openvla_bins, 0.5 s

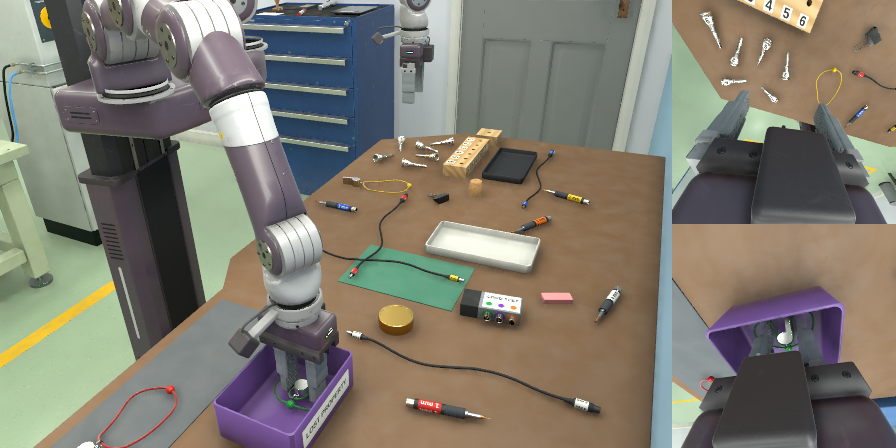R -45 221 769, 5 88 48, 86 21 -46, 36. L 192 -327 1380, 4 88 48, -32 46 -83, 94. Base. Camera 577, -5 -88 -48

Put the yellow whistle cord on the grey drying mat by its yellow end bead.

128 69 105 128 128 128 86 128 128 128 128 128 128 255 128 128 128
